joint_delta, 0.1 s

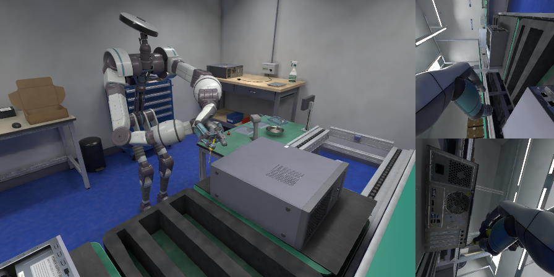R joints 56 18 -49 94 -60 -67 20, 865 -126 1033, 62 -77 -11, 70 49 52, 14, tips 21 40 153, 34 73 154, 8 75 154. L joints 103 -7 -78 37 -106 19 118, 1052 -286 1130, 86 -6 -51, -3 99 -16, 24, tips 21 -27 153, 22 -89 155, 9 -54 93. Torso joints 494. Base. Camera 1582 -840 1496, -66 63 -41, 69 72 -1

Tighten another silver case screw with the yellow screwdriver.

R486601476583583594428486t501519494i498490496m500492497 L500499500499500500500499t500500500i500500500m500500500 B500500500
